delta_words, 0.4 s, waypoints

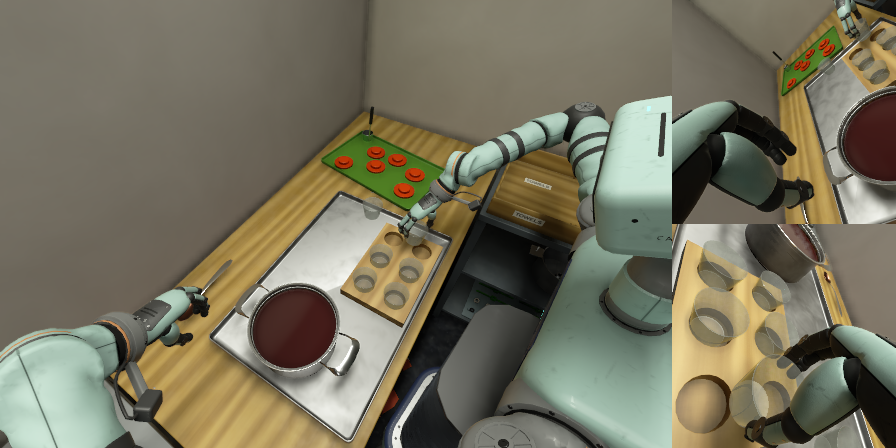R 207 673 553, 0 100 1, -94 0 -34, 54, tips 13 6 105, 18 72 105, 3 73 105. L -225 465 203, 2 98 18, -31 18 -94, 27, tips 12 -19 105, 17 -58 105, 4 -59 105. Base. Camera 772, -1 76 65, 100 2 0

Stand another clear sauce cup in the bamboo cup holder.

R right 24 down 12 near 23 tipnear 1 ccw 3 close 15t500508500i500495500m500496499 L up 1 tipaway 0 close 1t500500500i499500500m500500500 B500500500
